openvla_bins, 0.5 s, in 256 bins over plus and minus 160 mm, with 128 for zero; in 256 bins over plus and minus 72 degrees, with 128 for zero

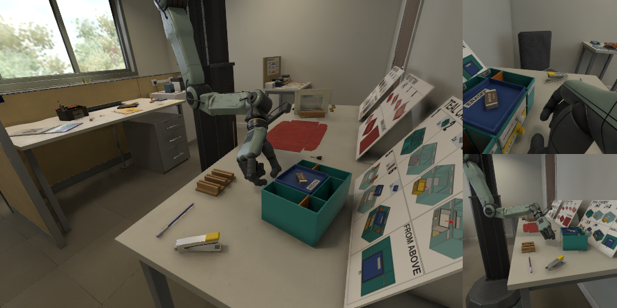R 110 80 602, 41 91 3, -70 34 -63, 14, tips 23 33 129, 23 80 131, 8 52 90, -13 48 80. Base. Camera 1154, -7 -91 -41

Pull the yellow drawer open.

146 156 124 128 128 128 32 128 128 128 128 128 128 128 128 128 128 128 128 128 128 128
